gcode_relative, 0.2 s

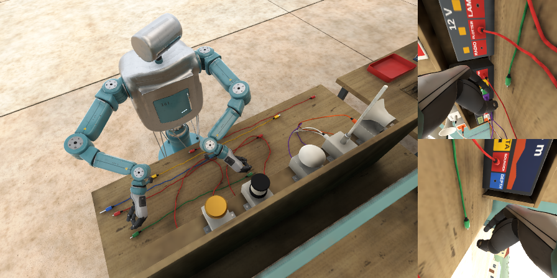R 618 -397 77, 11 -78 -61, 99 15 -1, 13, tips 15 27 124, 15 67 126, 6 44 74. L 616 175 78, 0 79 -62, -100 0 1, 13, tips 16 -27 124, 15 -67 125, 6 -43 74. Base. Camera 1008 -157 995, -54 21 -81, 45 89 -7

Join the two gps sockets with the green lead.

T1 G91 G1 X18.6 Y-1.5 Z-12.7 A0.3 B-0.2 C-1.4 S13.0
T2 G91 G1 X20.0 Y-5.1 Z-13.5 A0.1 B-0.4 C1.7 S12.7
